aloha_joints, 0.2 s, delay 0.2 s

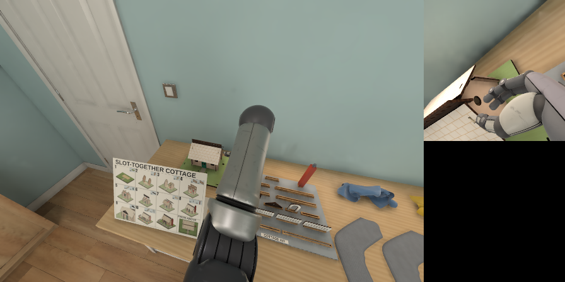R joints 9 119 73 98 -75 50 157, 146 -643 152, 97 -18 -17, -24 -59 -77, 16, tips 13 25 104, 20 53 105, 5 53 105, -8 34 55. Torso joints 831. Base. Head -75 40. Camera 72 -86 714, 20 -74 -64, -96 -27 0
[0.162, 2.076, 1.277, 1.713, -1.311, 0.880, 2.736, 0.20, 0.013, 0.025, 0.104, 0.020, 0.053, 0.105, 0.005, 0.053, 0.105, -0.008, 0.034, 0.055, 0.831, 0.000, 0.000, 0.000, -1.301, 0.698]

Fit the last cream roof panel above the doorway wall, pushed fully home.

[0.026, 2.226, 1.246, 1.798, -1.394, 0.806, 2.681, 0.09, 0.012, 0.029, 0.104, 0.020, 0.049, 0.105, 0.005, 0.049, 0.105, -0.008, 0.034, 0.055, 0.830, 0.000, 0.000, 0.000, -1.299, 0.699]
